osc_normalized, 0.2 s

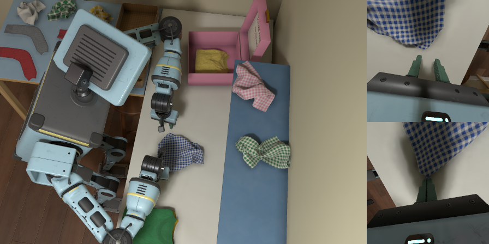R 386 -147 816, 0 11 -99, 100 0 0, 1. L 392 92 839, 6 0 -100, -98 18 -6, 32. Base. Camera 578 -639 2399, -7 43 -90, 99 13 -1

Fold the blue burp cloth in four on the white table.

[0.000, 0.000, 0.000, 0.000, 0.000, 0.000, 0.99, -0.031, -0.083, -0.010, 0.000, 0.000, 0.051, 0.41, 0.000, 0.000, 0.000]
